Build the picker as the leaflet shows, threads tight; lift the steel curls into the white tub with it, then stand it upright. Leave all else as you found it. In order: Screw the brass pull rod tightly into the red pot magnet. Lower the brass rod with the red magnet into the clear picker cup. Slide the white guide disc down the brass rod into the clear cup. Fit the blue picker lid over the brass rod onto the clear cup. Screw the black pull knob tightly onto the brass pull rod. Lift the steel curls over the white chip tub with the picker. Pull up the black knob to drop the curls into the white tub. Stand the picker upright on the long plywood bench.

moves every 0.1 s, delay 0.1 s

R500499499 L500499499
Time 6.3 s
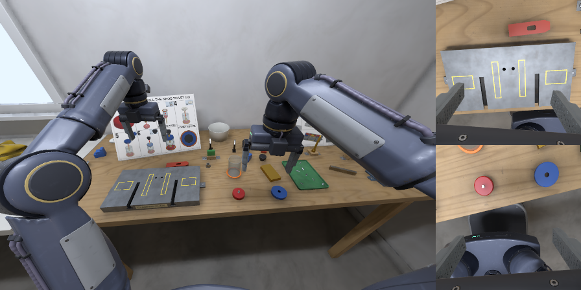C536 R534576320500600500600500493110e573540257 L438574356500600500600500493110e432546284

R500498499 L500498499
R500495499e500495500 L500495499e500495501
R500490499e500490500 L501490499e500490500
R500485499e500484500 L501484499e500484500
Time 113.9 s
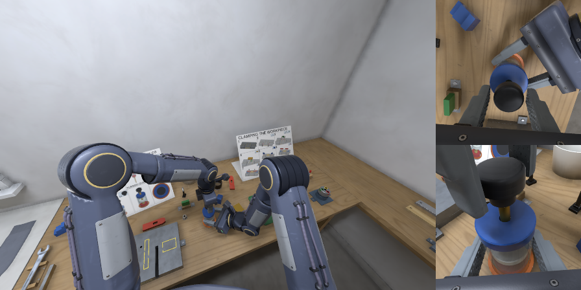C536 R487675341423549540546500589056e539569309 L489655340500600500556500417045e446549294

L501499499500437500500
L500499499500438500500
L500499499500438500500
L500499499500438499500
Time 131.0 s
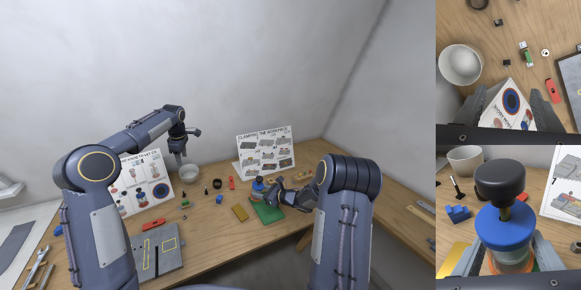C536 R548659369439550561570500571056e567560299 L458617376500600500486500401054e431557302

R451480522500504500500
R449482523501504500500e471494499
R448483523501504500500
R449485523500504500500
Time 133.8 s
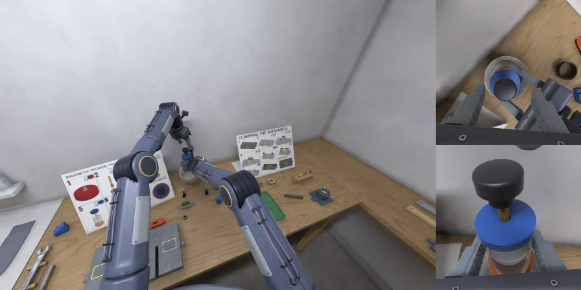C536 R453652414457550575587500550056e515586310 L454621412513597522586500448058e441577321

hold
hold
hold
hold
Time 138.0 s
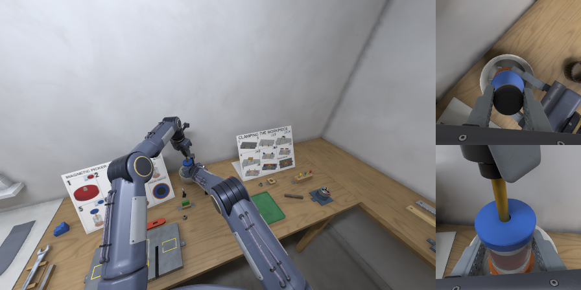C536 R453664413457550575587500550056e509592310 L454638413514597522586500448035e438578321

R502487499
R502486499
R501488498
R501490498
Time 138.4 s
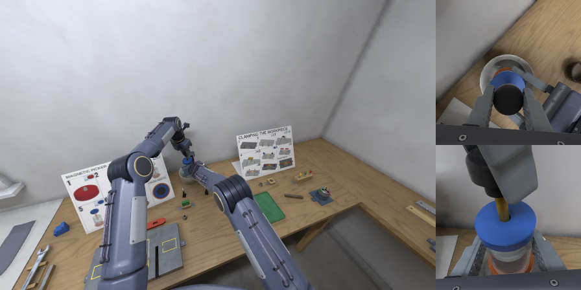C536 R453660414457550575587500550056e511590310 L454638413514597522586500448035e438578321

R501493498
hold
hold
hold
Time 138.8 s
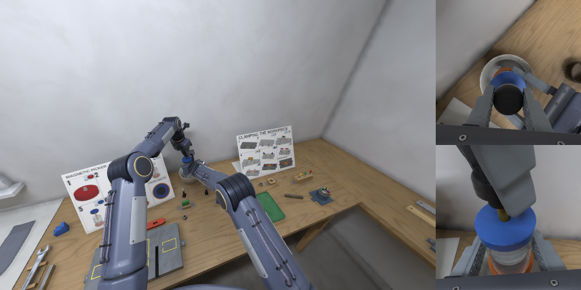C536 R453658414457550575587500550056e512589310 L454638413514597522586500448035e438578321

hold
hold
L501499498500500500526
L501497498
L500487497
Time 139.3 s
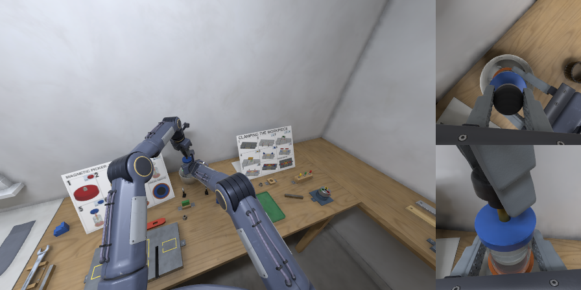C536 R453658414457550575587500550056e512589310 L454638413514597522586500448037e438578321

L499475495
L496465488
R501495498 L492462480
R503485498 L485468467
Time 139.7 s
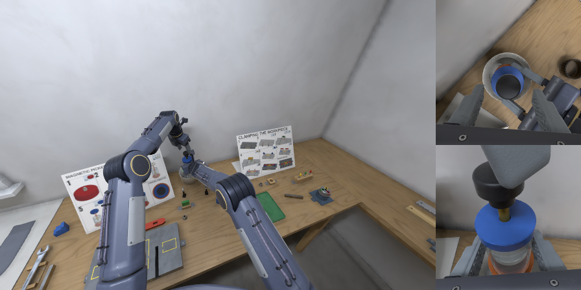C536 R453658413457550575587500550056e512589310 L452625409514596522586500448061e436572317

R507475499 L480479457e473465462
R522470502501499500500 L477485452
R538475504 L478487453
R551488506500498500500 L481490459
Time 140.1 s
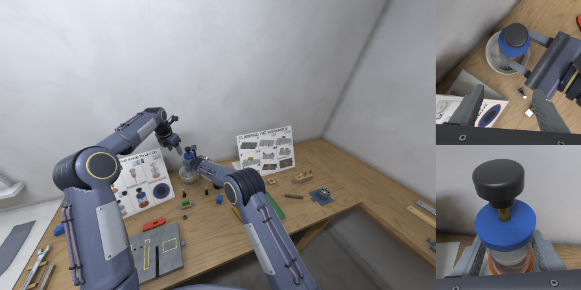C536 R461649415456550575586500551056e523581312 L443619392514596523586500448061e426558300

R554501506500498500500 L484492465
R553516507500498500500 L487493473
R547526505501498501500 L491495479
R542534505501498501500e528519514 L495497488
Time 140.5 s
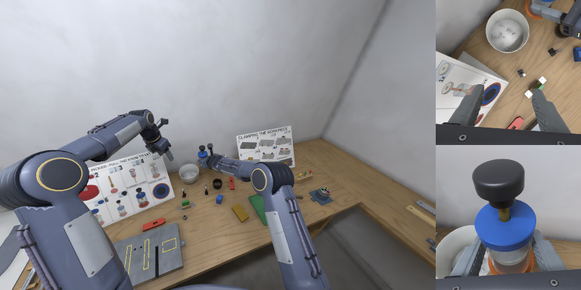C536 R481654418454550573585500553056e541582317 L437616380514596523586500448061e422552289

R536538503500498500500e520522513
R525537502
R516535500
R507528499
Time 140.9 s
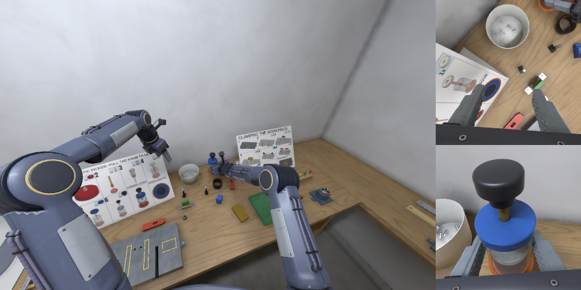C536 R492670419453550572584500555056e545590321 L436616379514597522586500448061e422551288

R503519499
R501509499
R501503498
hold
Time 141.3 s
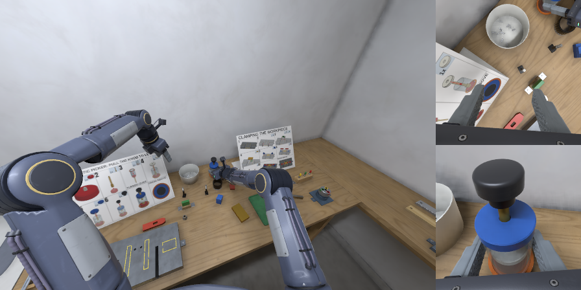C536 R493675419453550572584500555056e544593323 L436616379514597522586500448061e422551288

R501499498
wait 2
L501498499
L501498500
hold
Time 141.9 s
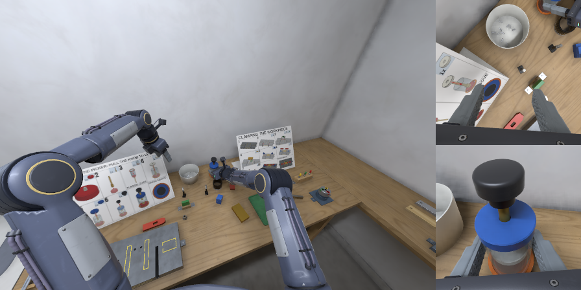C536 R493675420453550573584500555056e543593323 L436616379514597522586500448061e422551288

L501499499
hold
hold
R501499498500500500528
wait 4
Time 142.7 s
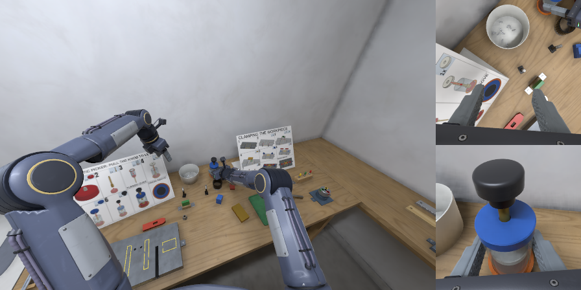C536 R493675420452550573584500555063e543593323 L436616380514597522586500448061e422551288

hold
hold
hold
R503496495
R507490489
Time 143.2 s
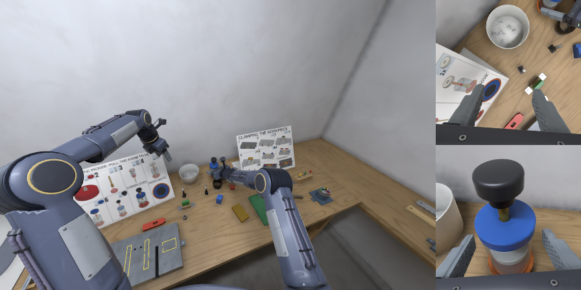C536 R493675419453550573584500555084e544593322 L436616380514597522586500448061e422551288

R512483481
R516477474
R519473470
R521471467
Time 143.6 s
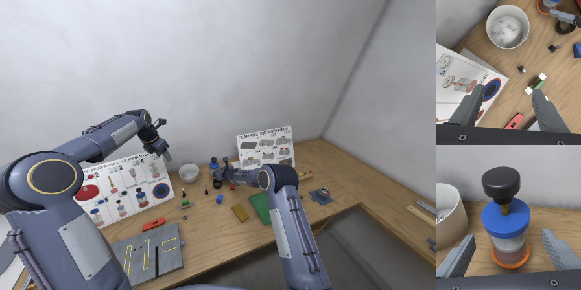C536 R498668411453550573584500555084e545580317 L436616380514597522586500448061e422551288

R522472468
R518475471
R513481479
R509488486
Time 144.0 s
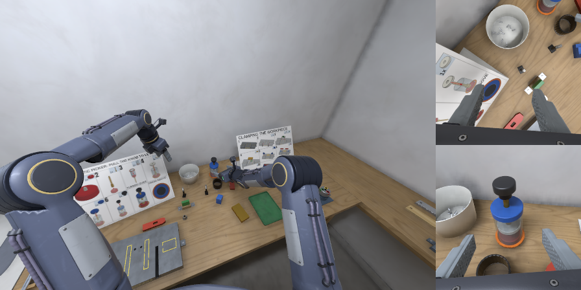C536 R506657400453550573584500555084e551567308 L436616380514597522586500448061e422551288

R505494493
hold
hold
hold
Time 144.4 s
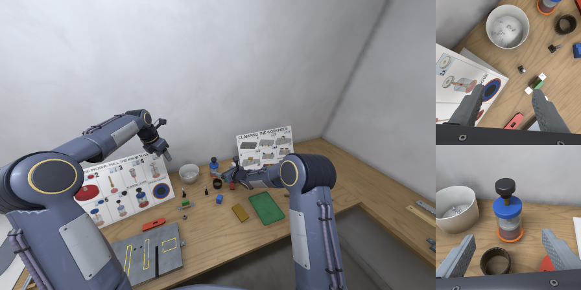C536 R507655397453550573584500555084e552565307 L436616380514597522586500448061e422552288

hold
hold
R500500499
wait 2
R500499499
hold
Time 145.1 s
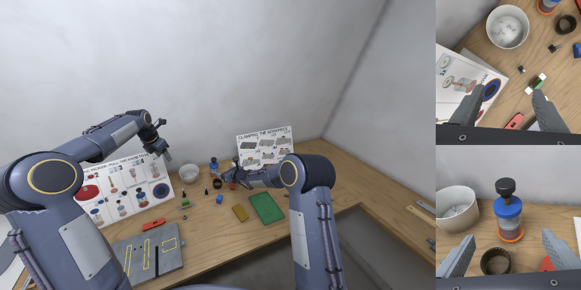C536 R507655397453550573584500555084e552566307 L436616380514597522586500448061e422551288

hold
hold
hold
hold
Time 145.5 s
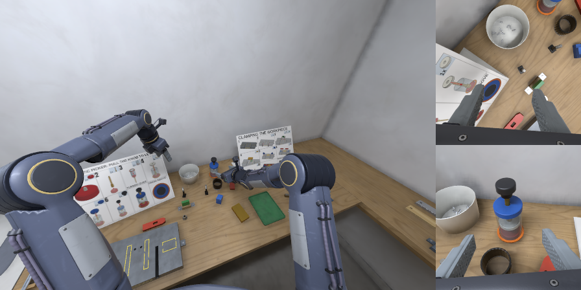C536 R507655397453550573584500555084e552566307 L436616380514597522586500448061e422551288

hold
hold
hold
hold
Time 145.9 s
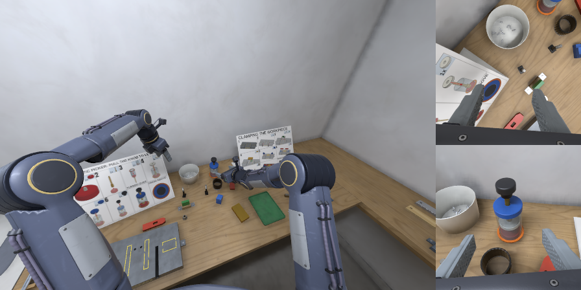C536 R507655397453550573584500555084e552566307 L436616380514597522586500448061e422551288

done
